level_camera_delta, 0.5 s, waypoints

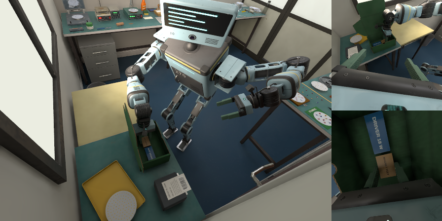R -48 797 458, 7 97 -22, -93 -2 -37, 42. L 314 542 491, -87 48 -2, 13 28 95, 110. Base. Camera 828, 7 75 65, 100 -9 0

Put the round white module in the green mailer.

R500508500500500500512 L500500500 B500500500
